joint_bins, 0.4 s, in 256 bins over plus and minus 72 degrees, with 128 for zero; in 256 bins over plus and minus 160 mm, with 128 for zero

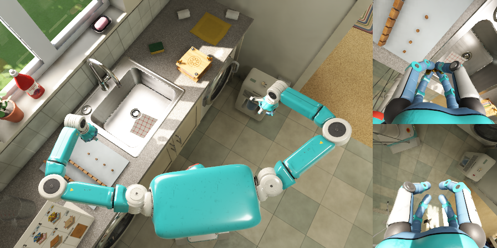R joints 115 85 -117 109 111 -73 96, 418 -383 231, 0 0 -100, 50 -86 0, 26, tips 0 -20 123, 20 0 123, 0 20 123, -20 0 123. L joints 73 99 -76 101 -77 82 63, 397 518 208, 1 1 -100, 70 72 1, 8, tips 0 9 121, 9 0 122, 0 -12 123, -12 0 124. Torso joints 555. Base. Camera -64 55 1438, 36 -2 -93, -12 -99 -3

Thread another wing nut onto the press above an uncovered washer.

128 128 128 128 128 128 128 54 128 128 128 128 128 128 128 128 128 128 128 128 151 121 135 137 137 150 209 0 128 128 128 128 128 128 128 128 127 128 128 128 127 128 128 128
